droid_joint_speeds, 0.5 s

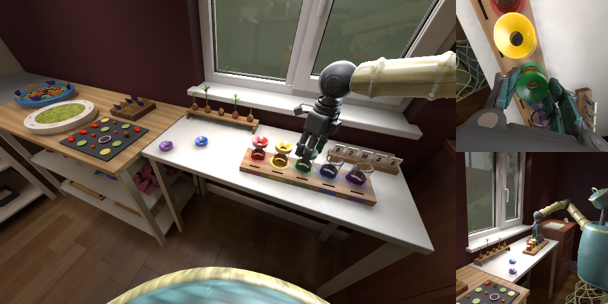R joints 132 42 57 118 -64 -75 13, 626 -145 911, 0 0 -100, 77 -64 0, 55. Torso joints 443. Base. Camera 132 19 1298, 73 17 -67, 23 -97 0

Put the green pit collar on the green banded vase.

[0.00, 0.00, 0.00, 0.00, 0.00, 0.00, 0.00, 0.35, 0.000, 0.000, 0.000, 0.000]
